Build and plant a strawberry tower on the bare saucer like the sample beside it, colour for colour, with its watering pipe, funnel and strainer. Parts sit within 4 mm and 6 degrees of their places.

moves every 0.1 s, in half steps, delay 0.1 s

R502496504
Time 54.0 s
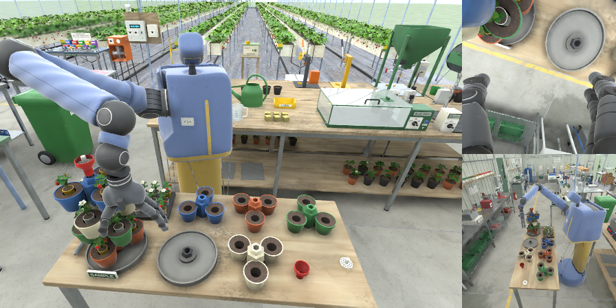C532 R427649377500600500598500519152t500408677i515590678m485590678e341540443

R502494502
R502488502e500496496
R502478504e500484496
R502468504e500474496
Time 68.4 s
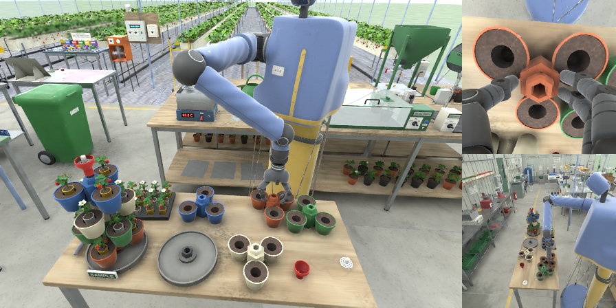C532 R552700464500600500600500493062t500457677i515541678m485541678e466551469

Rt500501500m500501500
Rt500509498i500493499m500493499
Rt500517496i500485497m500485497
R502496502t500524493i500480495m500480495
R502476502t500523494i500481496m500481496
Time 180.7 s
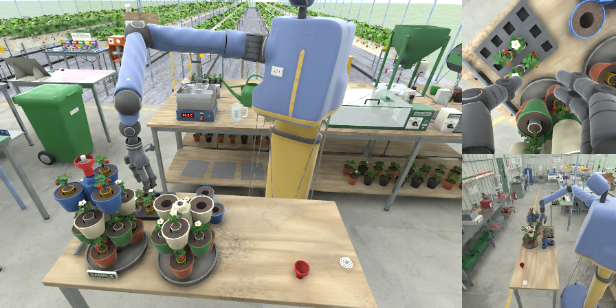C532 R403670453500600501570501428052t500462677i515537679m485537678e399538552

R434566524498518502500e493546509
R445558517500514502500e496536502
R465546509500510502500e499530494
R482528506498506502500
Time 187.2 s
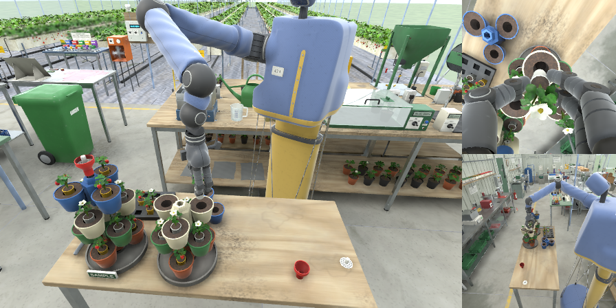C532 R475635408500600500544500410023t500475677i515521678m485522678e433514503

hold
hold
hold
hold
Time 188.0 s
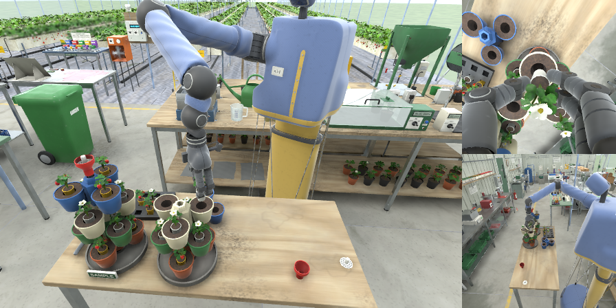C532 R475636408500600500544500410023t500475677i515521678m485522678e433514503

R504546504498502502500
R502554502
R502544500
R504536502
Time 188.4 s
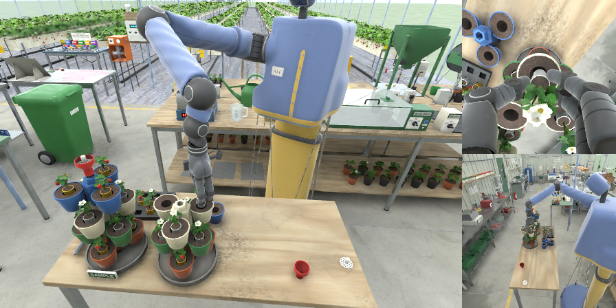C532 R475646408499600499543500410023t500475677i515521678m485522678e432521501

R504526502
R504512502
Re504502496
hold
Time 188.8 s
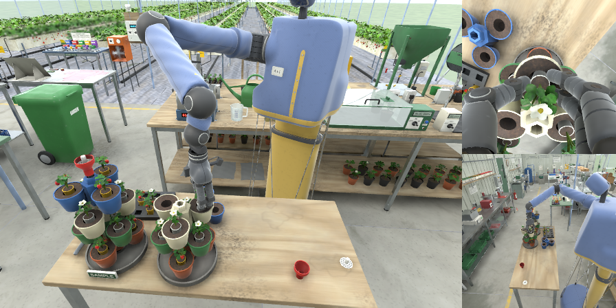C532 R475650409499600499543500410023t500475677i515521678m485522678e432523500

hold
R504496500t500505499i500497499m500496499
R502494500t500502500i500499500m500499500
Rt500499500i500501500m500501500
R504494502t500498500i500502500m500502500
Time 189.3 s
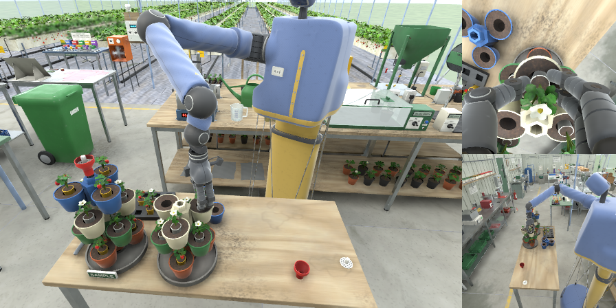C532 R475650408499600499543500410024t500475677i515521679m485522679e432523500

R504492502t500497500i500504500m500503500
R504490500t500496500i500505500m500504500
R504488500t500489500i500513500m500512500
R504484502i500512499m500512499
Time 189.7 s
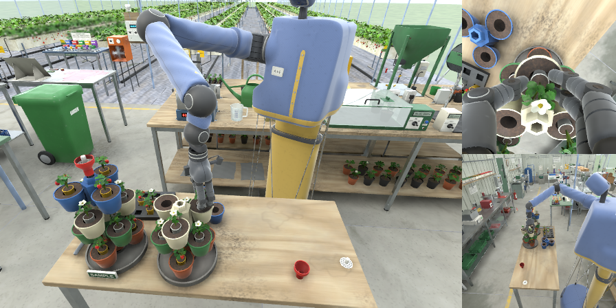C532 R475649408499600499543500410032t500471677i515526679m485526679e432522500

R502472502
R502460500
R504446500m500501500
R504438502e506466505
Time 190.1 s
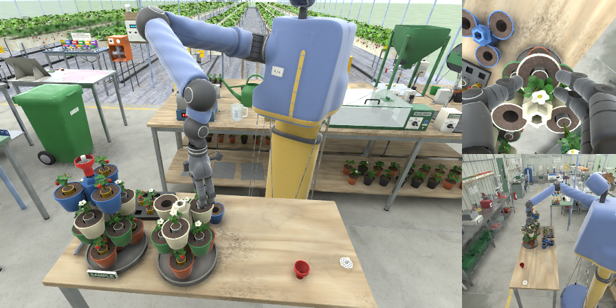C532 R475643408499600499543499410051t500462677i515536678m485536678e432519502

R502428502e509460507
R500426504502498500500e505462512
R487444517502490500500e494470523
R468466531500482500500e479478536
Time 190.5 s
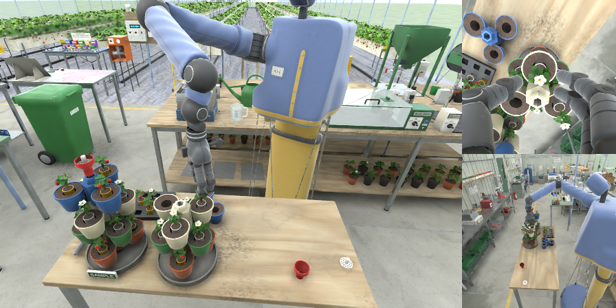C532 R475629409499600499544500410052t500462677i515537678m485537678e433511504

R448486547500474500500e466486549
R437498558500468500500
R437510562502466500500
R443516557502464500500
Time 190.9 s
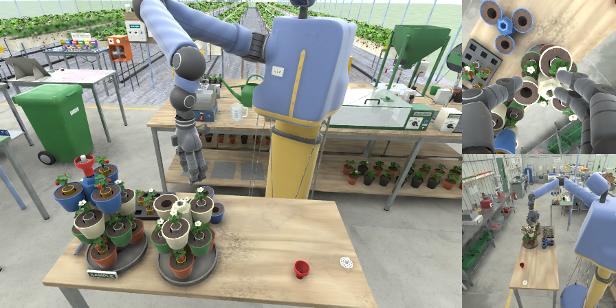C532 R464626418499600499559500419052t500462677i515537678m485537678e426506515

R448520551500462500500e468502547
R450522548500464502500
R454524548500464502500
R454524546502464500500
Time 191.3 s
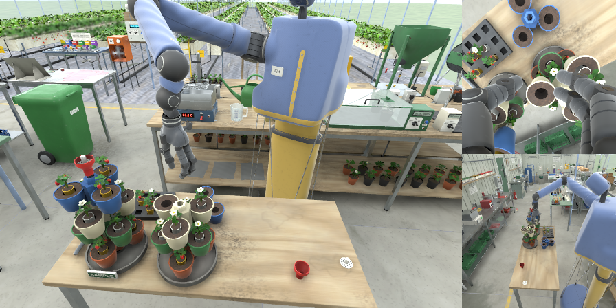C532 R451631431499600499581500441052t500462677i515537678m485537678e417507529

R454526544502464500500
R455528542500464500500e481506534
R459530540500464502500e483506532
R461528539500464502500e473528536
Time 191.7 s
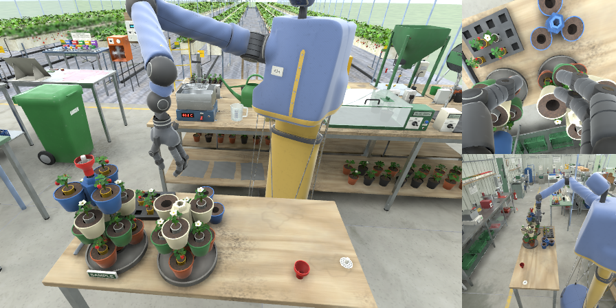C532 R440638440500600500594500465052t500462677i515537678m485536678e412508537

R461530539500462500500e465548541
R461532539500462500500
R461536537500464500500e475536534
R463536535500464502500e471546539
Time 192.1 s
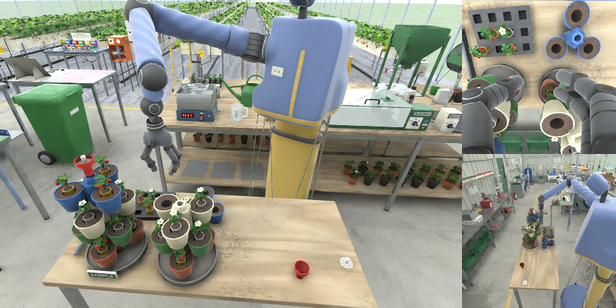C532 R431645448500600499600500493052t500462677i515537678m485536678e406515546

R463538537500464502500e473546538
R463540537500464502500
R463542537500464500500
R463544537500464500500e481538534
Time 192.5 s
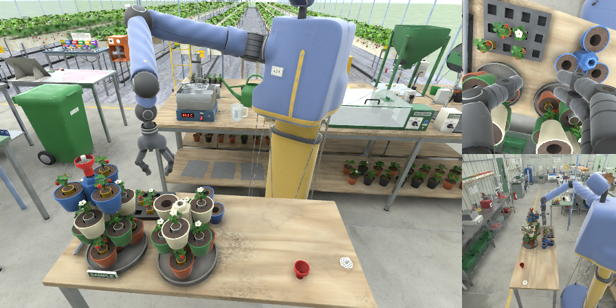C532 R422654456499600500598501520052t500462677i515537678m485537678e401522554

R463548537500464500500e477554538
R463552537500464502500
R461558537500462502500e483552532
R463562535500462500500e483564532
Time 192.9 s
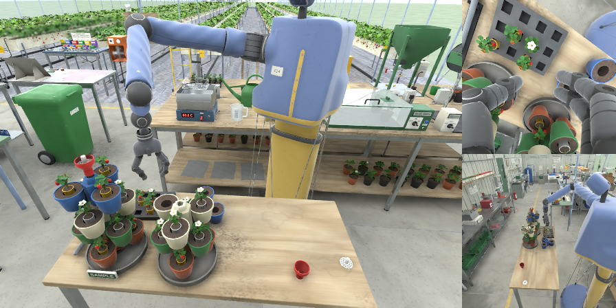C532 R413665464499600500589501546052t500462677i515537678m485536678e397532561

R467570535500466500500e486554527
R470572531498470502500
R482560520498476502500
R493542511500482500500e496536502
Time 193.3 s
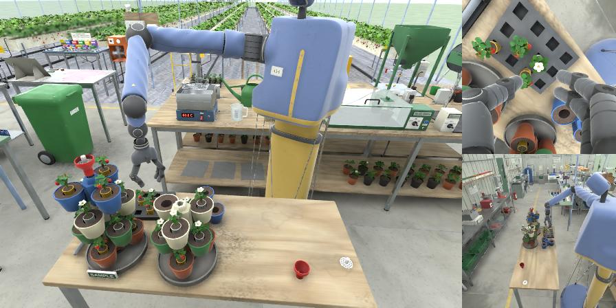C532 R406679470500600500576500565052t500462677i515537678m485536678e396540565

R498522504e496528504
R502506502e498518502
R504496500498500502500
hold
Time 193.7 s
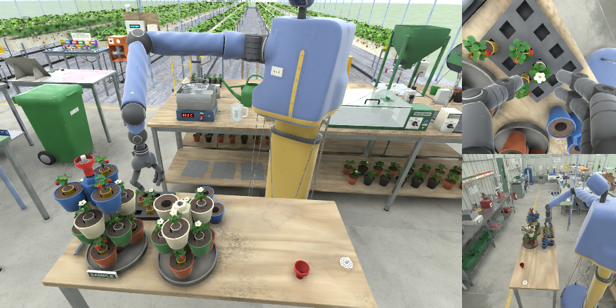C532 R405686472500600500571500571052t500462677i515537678m485536678e395545565

hold
R502522500
R500548500502500500500
R502568500
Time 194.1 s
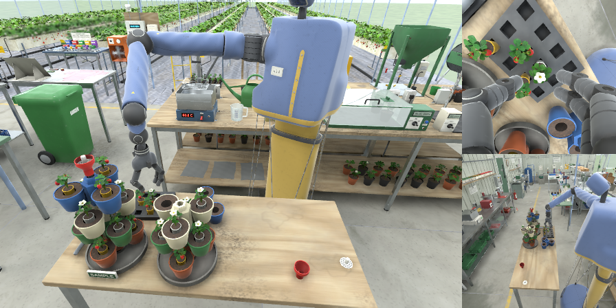C532 R404687471499600499571501571052t500462677i515537678m485536678e395546565

R502572500e502546478
R504564502e502542482
R502546502
R504532502498500500500e500542502
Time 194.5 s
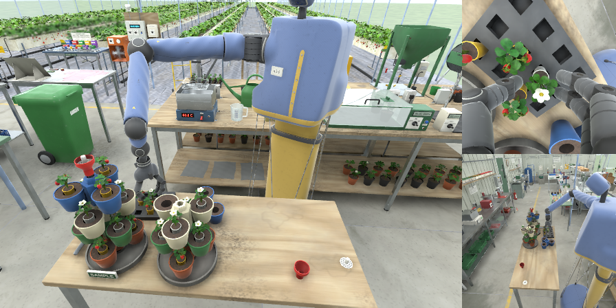C532 R404704471500600501571500571052t500462677i515537678m485536678e396556560

R504520502e499544510
R502512502
R502504502
hold
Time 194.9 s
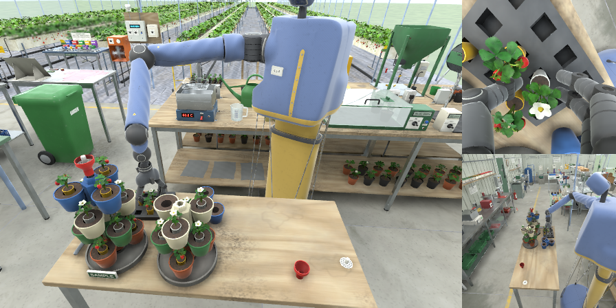C532 R404709472500600500571500571052t500462677i515537678m485536678e396561561

R504496500
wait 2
Rt500506499i500496500m500495500
hold
Ri500496500m500495500
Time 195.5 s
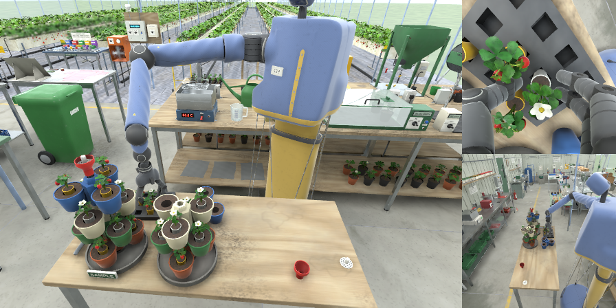C532 R404709471500600500571500571050t500463677i515536678m485536678e396561561

Rt500505500i500496500m500495500
Ri500496500m500495500
Rt500504500i500496500m500495500
Rt500504500i500496500m500495500
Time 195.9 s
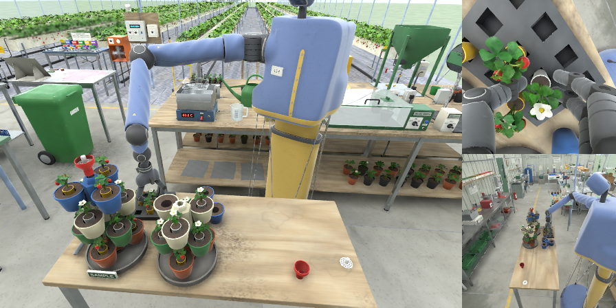C532 R404709471500600500571500571036t500471676i515530678m485528678e396561561

Rt500504500i500496500m500495500
Rt500504500i500496500m500495500
Rt500504500i500496500m500495500
Rt500501500i500496500m500495500
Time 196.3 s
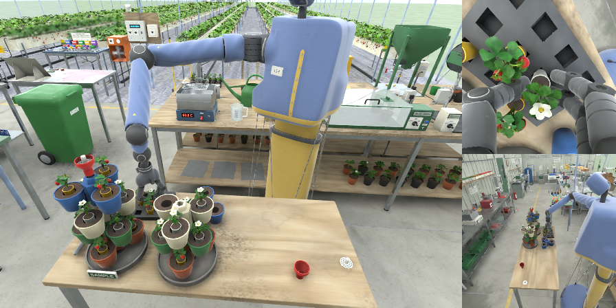C532 R404708471500600500571500571028t500474676i515526678m485524678e396561561

Rt500499500i500496500m500501500
Ri500496501
Ri500496501
Rt500502500i500500499m500498500
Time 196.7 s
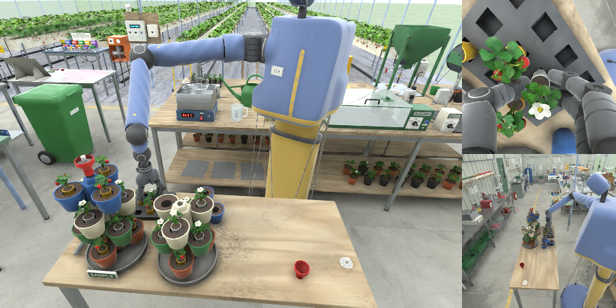C532 R404708471500600500571500571026t500474677i515523678m485523678e396561561

Rt500505499i500499499m500495499
R504484500t500504499i500500499m500496499
R504462500i500498499
R502432500t500503499m500496499
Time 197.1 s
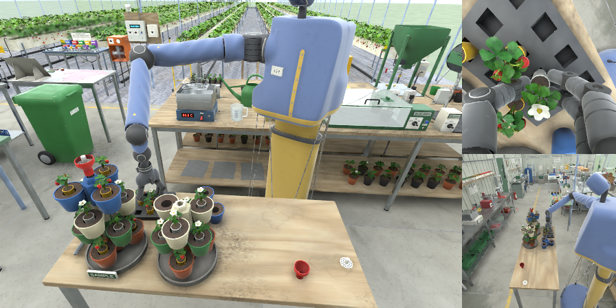C532 R404708471500600500571500571025t500475677i515522678m485522678e396560561

R502408502t500504499i500497499
R504392502
R504386500t500505499m500496499e498442518
R509386487502498500500t500505498i500496499m500495498e502440502
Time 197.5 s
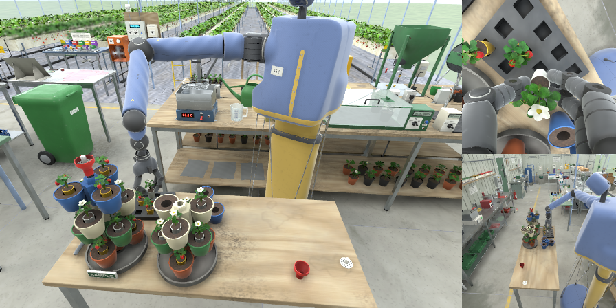C532 R404687472499600499571501571024t500475677i515522678m485522678e394548568

R520392472502496500500t500506498e507446485
R529398457502494500500
R537406445502494500500m500495499
R543412438502494500500
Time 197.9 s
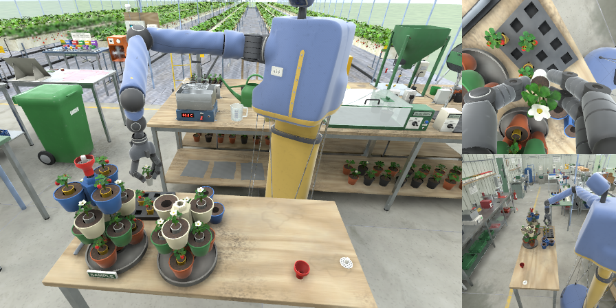C532 R408665465499600499568501573023t500476676i515522678m485522678e396537564

R548420432502492500500
R552426427502492500500e526462428
R554432421500492500500e535446419
R555440419500492500500e543436416
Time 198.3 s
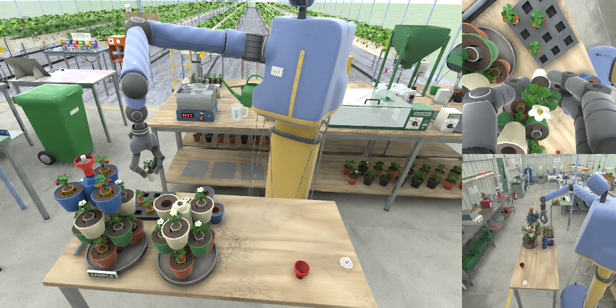C532 R418648450500600500564500576023t500476676i515522678m485522678e402527549

R557446417500492500500e545454414
R559454415500492500500e543476416
R561464413500492500500e545488414
R561474411498494500500e549494412
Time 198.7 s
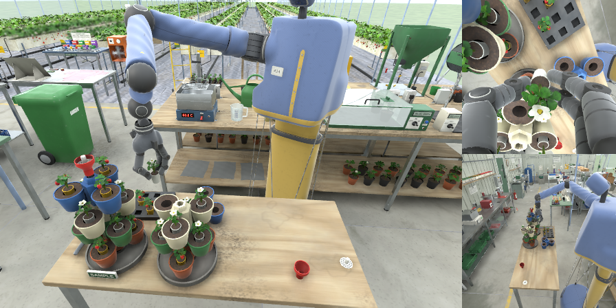C532 R430638431500600500560500580023t500476676i515522678m485522678e412519530

R559482413498494502500
R552490425
R541496444500496500500
R527498466
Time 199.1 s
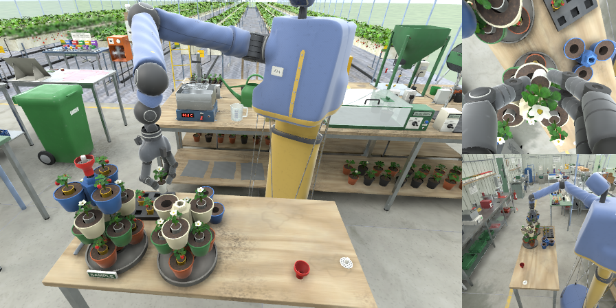C532 R441636414499600500557500582023t500476676i515522678m485522678e421518515

R513498487498500500500
hold
hold
hold
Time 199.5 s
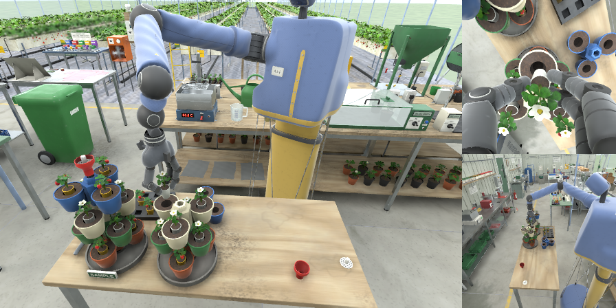C532 R443636411499600500556500583023t500476676i515522678m485522678e422519513

R502522498
R500546496
R500552496
R502542498
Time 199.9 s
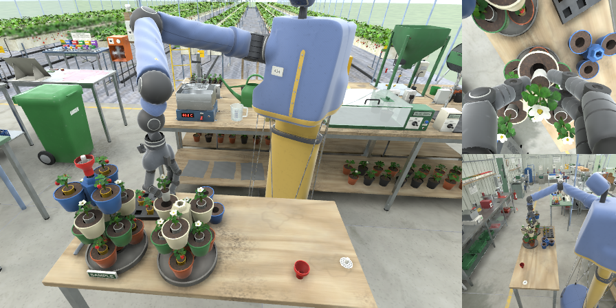C532 R443642410500600500556500583023t500476676i515522678m485522678e422524512

R502532502498500500500
R504526504
hold
R504500502
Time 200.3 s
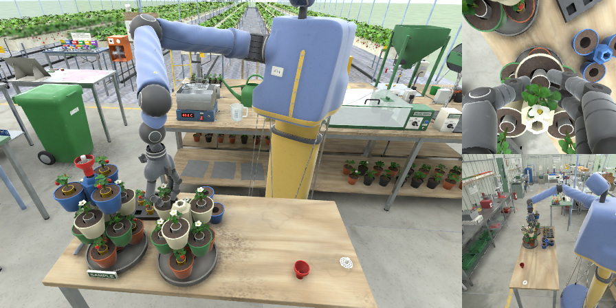C532 R443649410500600500556501583023t500476676i515522678m485522678e421527511

hold
hold
Rt500503499i500498499m500497499
Rt500499500i500499500m500499500
R504494502t500498500i500502500m500502500
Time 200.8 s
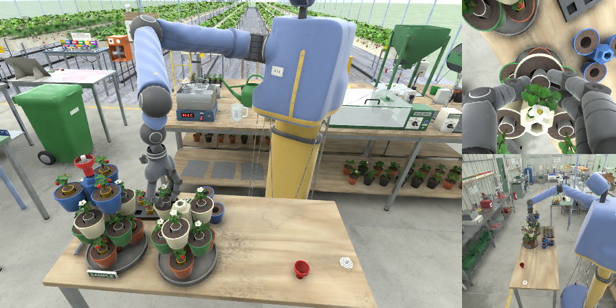C532 R443650410500600499556501583024t500476676i515522678m485522678e421528511

R504492502t500497500i500503500m500503500
R504490500t500497500i500505500m500505500
R504490500t500493500i500508500m500509500
R504488500t500485500i500516500m500516500
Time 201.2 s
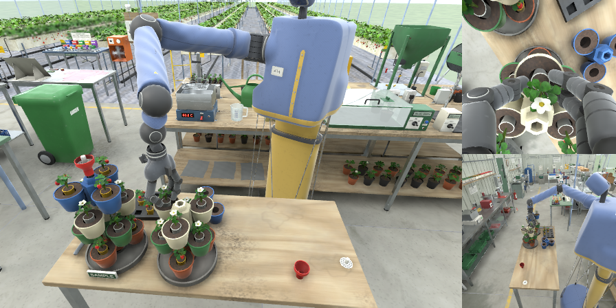C532 R443649410500600499556501583030t500472676i515524678m485525678e421527512

R502484502t500479500i500522500m500521500
R502472502e506484498
R504460500
R504444500i500504500
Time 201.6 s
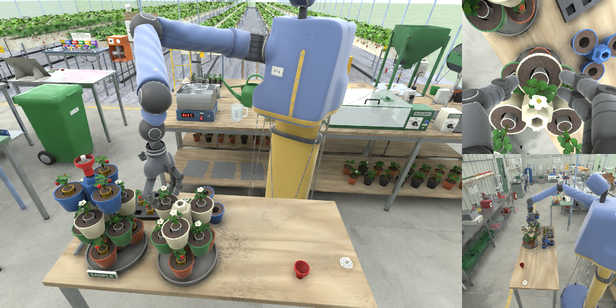C532 R443644410500600499556501583072t500452677i515546678m485546678e422523512

R504434502
R504426502e512456503
R502432506m500501500e520438502
R494454521e505454516
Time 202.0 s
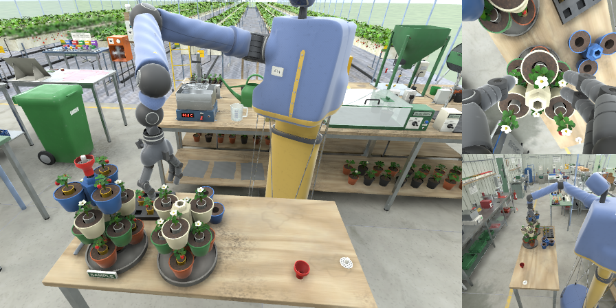C532 R443631410500600499556501583075t500450677i515548678m485548678e424512515

R484486544e483486532
R478518570
R477538586
R488552593
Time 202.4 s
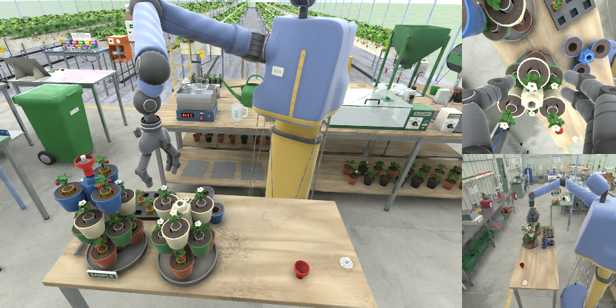C532 R440629419499600499556501583076t500450677i515548678m485548678e419510522

R502560592
R517566587
R531568580e464554543
R542572573e471554533
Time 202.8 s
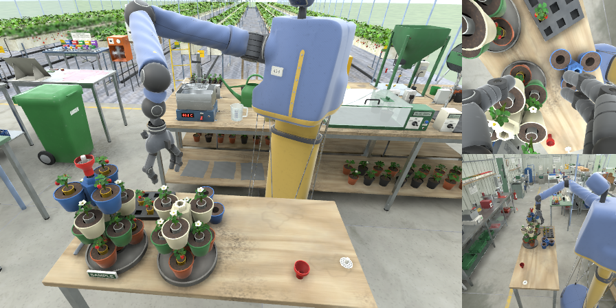C532 R439644440499600499556501583076t500450677i515548678m485548678e408520538

R548574568
R555578562
R565576553
R570578542e498550482
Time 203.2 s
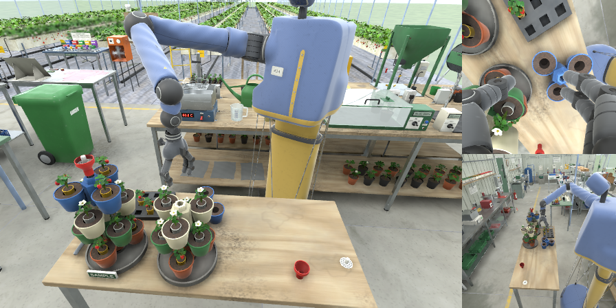C532 R449661454499600499556501583076t500450677i515548678m485548678e404530541

R571580536e502552476
R568580526e507556467
R560576519
R543564510
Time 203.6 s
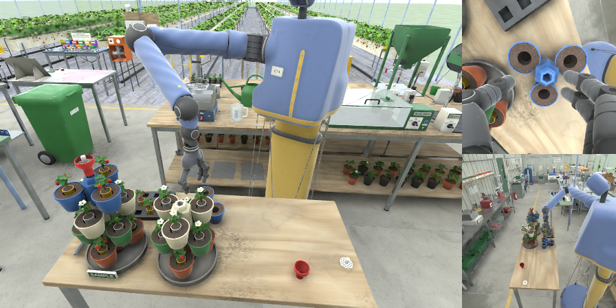C532 R463679461499600500556501583076t500450677i515548678m485548678e406541533

R525550508
R510526505
hold
R502496500
